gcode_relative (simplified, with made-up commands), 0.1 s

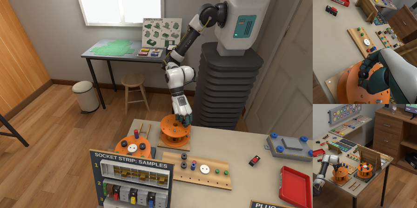R 436 -314 108, 0 1 -100, 93 36 0, 18, tips 14 32 123, 25 64 125, 7 66 125, -10 40 59, -21 40 53. Base. Camera 978 -398 685, -76 -6 -65, -5 100 -4

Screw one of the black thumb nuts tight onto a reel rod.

G91 G1 X-0.1 Y0.3 Z0.1 A-0.2 B-0.1 C-6.6 S2.8
